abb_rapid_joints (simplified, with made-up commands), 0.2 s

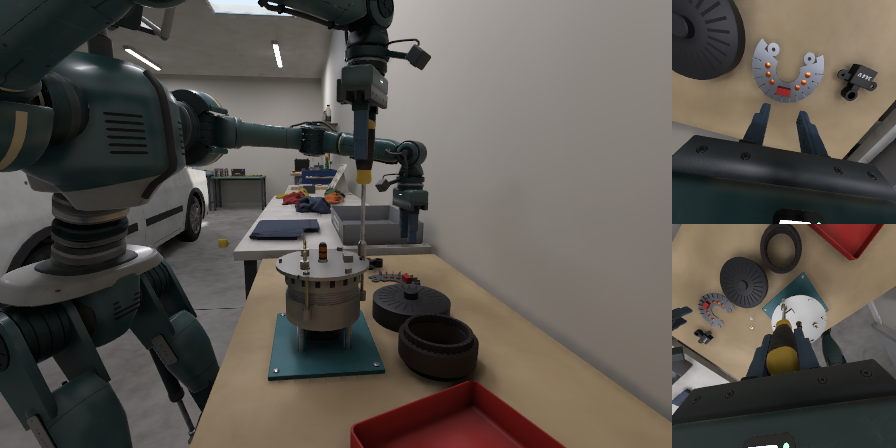R joints 116 1 -104 61 -60 91 64, 505 32 339, -1 2 -100, -12 -99 -2, 29. L joints 86 43 -95 64 -89 82 -132, 574 339 134, 0 0 -100, -46 89 0, 38. Torso joints 403. Base. Camera 595 -518 327, -24 95 -19, 97 24 0
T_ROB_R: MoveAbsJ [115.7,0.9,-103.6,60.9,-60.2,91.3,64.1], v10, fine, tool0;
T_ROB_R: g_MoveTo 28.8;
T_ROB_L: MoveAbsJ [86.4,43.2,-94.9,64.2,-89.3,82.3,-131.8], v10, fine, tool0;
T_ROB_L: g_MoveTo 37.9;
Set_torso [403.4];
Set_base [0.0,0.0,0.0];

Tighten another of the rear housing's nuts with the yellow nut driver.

T_ROB_R: MoveAbsJ [113.7,1.2,-100.2,61.0,-63.6,93.0,36.8], v80, fine, tool0;
T_ROB_R: g_MoveTo 0.0;
